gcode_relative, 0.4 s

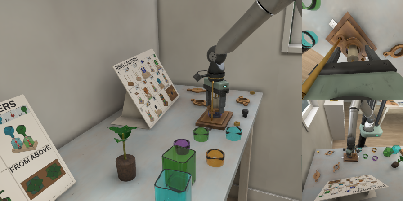R 462 -297 62, 0 0 -100, 78 -63 0, 78. Base. Camera 209 742 489, 45 -83 -34, -89 -46 -6

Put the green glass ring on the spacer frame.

G91 G1 X0.4 Y4.7 Z39.2
